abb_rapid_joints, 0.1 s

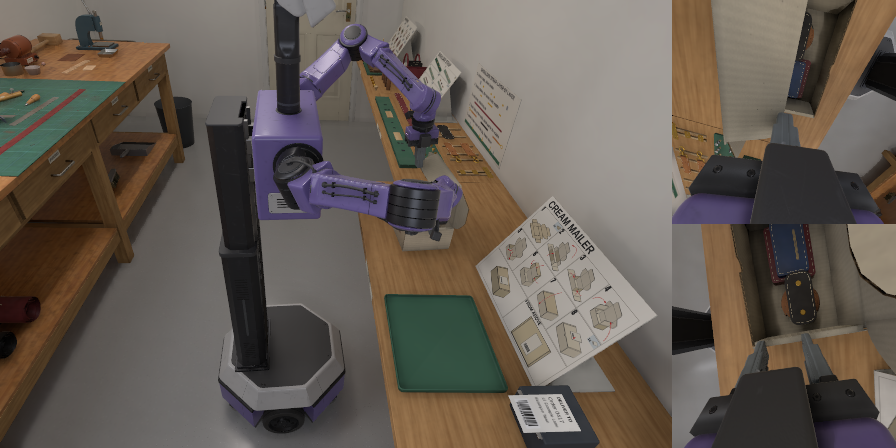R joints 112 47 52 114 -52 -51 -28, 445 -100 93, -1 43 -90, 100 3 0, 49. L joints 133 29 54 108 -38 -81 -3, 471 98 217, 8 0 -100, -100 -3 -8, 0. Torso joints 738. Base. Camera 44 -1055 841, 11 79 -60, 99 -11 5
T_ROB_R: MoveAbsJ [112.5,46.8,52.2,114.4,-52.2,-51.4,-27.8], vmax, fine, tool0;
T_ROB_R: g_MoveTo 49.1;
T_ROB_L: MoveAbsJ [132.8,29.0,54.2,107.6,-38.2,-80.7,-3.0], vmax, fine, tool0;
T_ROB_L: g_MoveTo 0.0;
Set_torso [738.3];
Set_base [0.0,0.0,0.0];

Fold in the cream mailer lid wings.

T_ROB_R: MoveAbsJ [116.1,48.8,52.8,114.3,-47.9,-56.7,-28.2], vmax, fine, tool0;
T_ROB_R: g_MoveTo 47.6;
T_ROB_L: MoveAbsJ [133.9,29.2,54.1,108.2,-37.5,-80.9,-2.8], vmax, fine, tool0;
T_ROB_L: g_MoveTo 0.2;
